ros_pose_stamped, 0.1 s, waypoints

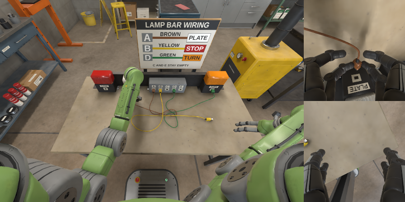R 315 -512 908, 11 2 -99, -54 -84 -8, 126, tips 18 -74 147, 18 74 147, -18 74 147, -18 -74 147. L 584 141 866, 19 22 -96, -1 98 22, 32, tips 18 24 130, 18 -24 130, -18 -7 142, -18 24 148. Base. Head 0 54. Camera 105 -1 1501, 58 0 -81, 0 -100 0
right_pose: {position: {x: 0.3145, y: -0.5124, z: 0.9081}, orientation: {x: -0.958, y: 0.281, z: -0.052, w: 0.028}}
right_gripper: {position: 0.1261}
right_thumb: {thumb_x: 0.0184, thumb_y: -0.0738, thumb_z: 0.1467}
right_index: {index_x: 0.0184, index_y: 0.0736, index_z: 0.1467}
right_middle: {middle_x: -0.0184, middle_y: 0.0736, middle_z: 0.1467}
right_ring: {ring_x: -0.0184, ring_y: -0.0736, ring_z: 0.1467}
left_pose: {position: {x: 0.5835, y: 0.1408, z: 0.8657}, orientation: {x: 0.003, y: 0.989, z: 0.110, w: 0.098}}
left_gripper: {position: 0.0324}
left_thumb: {thumb_x: 0.0184, thumb_y: 0.0242, thumb_z: 0.1302}
left_index: {index_x: 0.0184, index_y: -0.0242, index_z: 0.1303}
left_middle: {middle_x: -0.0184, middle_y: -0.0070, middle_z: 0.1423}
left_ring: {ring_x: -0.0184, ring_y: 0.0244, ring_z: 0.1482}
base: {forward: 0.0000, left: 0.0000, turn_left: 0.000}
head: {pan: 0.000, tilt: 0.948}

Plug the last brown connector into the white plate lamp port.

right_pose: {position: {x: 0.3148, y: -0.5126, z: 0.9079}, orientation: {x: -0.958, y: 0.282, z: -0.052, w: 0.027}}
left_pose: {position: {x: 0.5845, y: 0.1412, z: 0.8631}, orientation: {x: 0.037, y: 0.978, z: 0.099, w: 0.178}}
left_gripper: {position: 0.0319}
left_thumb: {thumb_x: 0.0184, thumb_y: 0.0238, thumb_z: 0.1310}
left_index: {index_x: 0.0184, index_y: -0.0242, index_z: 0.1302}
left_middle: {middle_x: -0.0184, middle_y: 0.0069, middle_z: 0.1346}
left_ring: {ring_x: -0.0184, ring_y: 0.0103, ring_z: 0.1446}
base: {forward: 0.0001, left: -0.0002, turn_left: 0.000}
head: {pan: -0.014, tilt: 0.942}
